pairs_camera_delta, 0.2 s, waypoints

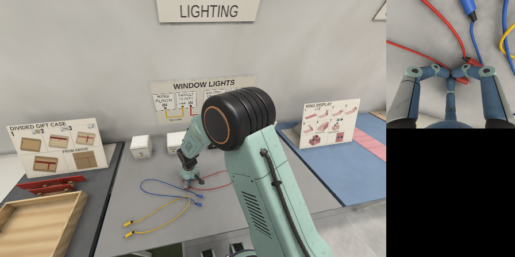R -21 288 725, 0 73 69, -97 16 -17, 7, tips 0 -11 132, 10 5 132, -11 6 132. Base. Head -9 43. Camera 705, 0 -73 -68

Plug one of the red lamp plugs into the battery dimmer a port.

position x=+0 y=-5 z=-4 rotation rx=-0.1 ry=+0.1 rz=-0.1 grip=-7 thumb thumb_x=+0 thumb_y=+3 thumb_z=-1 index index_x=-4 index_y=-3 index_z=-2 middle middle_x=+5 middle_y=-3 middle_z=-2 | base forward=+0 left=+0 turn_left=+0.0 | head pan=-0.1 tilt=-0.1
